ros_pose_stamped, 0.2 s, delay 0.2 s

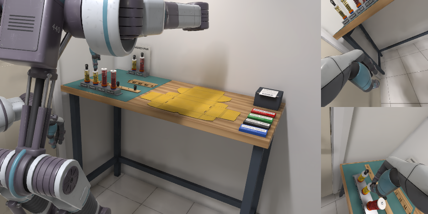R 612 114 980, -1 1 -100, 92 39 -1, 0, tips 21 46 153, 25 69 154, 8 56 79. L 274 169 689, 0 0 -100, -100 0 0, 20, tips 22 -38 153, 30 -78 154, 6 -78 154. Base. Camera -753 -479 1333, 92 16 -36, 19 -98 6
right_pose: {position: {x: 0.6123, y: 0.1144, z: 0.9800}, orientation: {x: -0.551, y: -0.835, z: 0.000, w: 0.008}}
right_gripper: {position: 0.0000}
right_thumb: {thumb_x: 0.0214, thumb_y: 0.0460, thumb_z: 0.1526}
right_index: {index_x: 0.0245, index_y: 0.0693, index_z: 0.1542}
right_middle: {middle_x: 0.0085, middle_y: 0.0558, middle_z: 0.0786}
left_pose: {position: {x: 0.2740, y: 0.1691, z: 0.6888}, orientation: {x: -0.708, y: 0.706, z: 0.000, w: 0.002}}
left_gripper: {position: 0.0197}
left_thumb: {thumb_x: 0.0215, thumb_y: -0.0380, thumb_z: 0.1533}
left_index: {index_x: 0.0297, index_y: -0.0777, index_z: 0.1544}
left_middle: {middle_x: 0.0060, middle_y: -0.0784, middle_z: 0.1543}
base: {forward: 0.0000, left: 0.0000, turn_left: 0.000}

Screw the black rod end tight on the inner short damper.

right_pose: {position: {x: 0.6112, y: 0.1142, z: 0.9797}, orientation: {x: -0.788, y: -0.616, z: -0.002, w: -0.001}}
right_gripper: {position: 0.0004}
right_thumb: {thumb_x: 0.0214, thumb_y: 0.0452, thumb_z: 0.1526}
right_index: {index_x: 0.0246, index_y: 0.0686, index_z: 0.1545}
right_middle: {middle_x: 0.0085, middle_y: 0.0559, middle_z: 0.0785}
left_pose: {position: {x: 0.2735, y: 0.1690, z: 0.6884}, orientation: {x: -0.708, y: 0.706, z: 0.000, w: 0.001}}
left_gripper: {position: 0.0202}
left_thumb: {thumb_x: 0.0217, thumb_y: -0.0377, thumb_z: 0.1534}
left_index: {index_x: 0.0297, index_y: -0.0784, index_z: 0.1545}
left_middle: {middle_x: 0.0060, middle_y: -0.0788, middle_z: 0.1544}
base: {forward: 0.0000, left: 0.0001, turn_left: 0.000}
